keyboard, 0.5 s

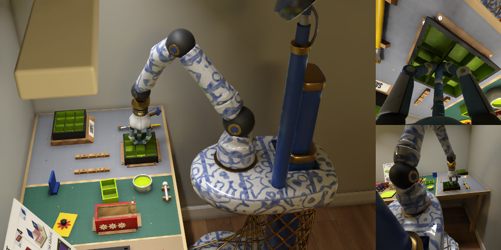R -186 1293 1604, -7 100 3, 15 4 -99, 2, tips 0 -12 146, 6 5 146, -6 5 146. Base. Camera 1331, 1 60 80, 100 -1 0

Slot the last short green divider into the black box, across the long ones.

> f1 s1 z6 thumb 0 -3 0 index 3 2 0 middle -4 2 0
